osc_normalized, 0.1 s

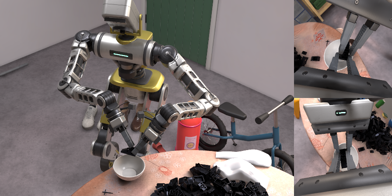R 527 208 120, 33 63 -70, 81 20 56, 18. L 536 232 102, 44 -51 -73, -89 -17 -42, 24. Camera 1634 645 1210, -77 -26 -58, -33 95 1

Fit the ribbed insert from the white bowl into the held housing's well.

[0.005, 0.002, -0.007, 0.010, 0.048, -0.001, 1.00, 0.000, 0.000, 0.000, 0.000, 0.000, 0.000, 1.00]
